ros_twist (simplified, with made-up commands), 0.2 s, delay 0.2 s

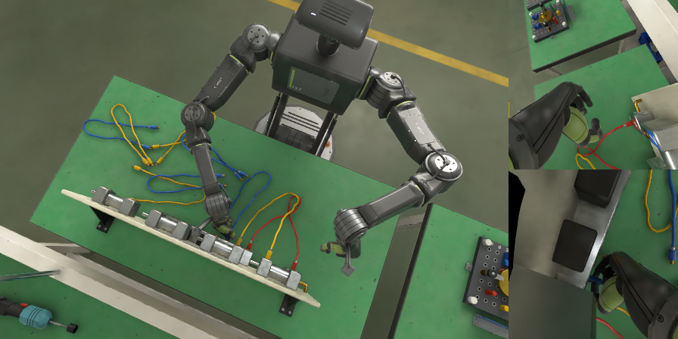R 650 -59 901, 34 72 -60, -5 -63 -78, 0, tips 14 40 105, 19 61 107, 6 45 63, -10 43 56, -22 42 51. L 570 249 1086, 31 -38 -87, 11 -89 43, 15, tips 17 -26 107, 17 -68 108, 7 -44 74, -10 -40 66, -21 -39 59. Base. Camera 653 32 2110, -22 -9 -97, -39 92 0

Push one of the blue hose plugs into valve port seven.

right_twist: {linear: {x: 0.010, y: -0.001, z: 0.002}, angular: {x: -0.01, y: 0.02, z: -0.04}}
right_gripper: {position: 0.000}
right_thumb: {thumb_x: 0.000, thumb_y: 0.000, thumb_z: 0.000}
right_index: {index_x: 0.000, index_y: 0.000, index_z: 0.000}
right_middle: {middle_x: 0.000, middle_y: 0.000, middle_z: 0.000}
right_ring: {ring_x: 0.000, ring_y: 0.000, ring_z: 0.000}
right_little: {little_x: 0.000, little_y: 0.000, little_z: 0.000}
left_twist: {linear: {x: -0.003, y: 0.000, z: 0.001}, angular: {x: 0.00, y: 0.00, z: 0.00}}
left_gripper: {position: 0.015}
left_thumb: {thumb_x: 0.000, thumb_y: 0.000, thumb_z: 0.000}
left_index: {index_x: 0.000, index_y: 0.000, index_z: 0.000}
left_middle: {middle_x: 0.000, middle_y: 0.000, middle_z: 0.000}
left_ring: {ring_x: 0.000, ring_y: 0.000, ring_z: 0.000}
left_little: {little_x: 0.000, little_y: 0.000, little_z: 0.000}
cmd_vel: {linear: {x: 0.000, y: 0.000}, angular: {z: 0.00}}
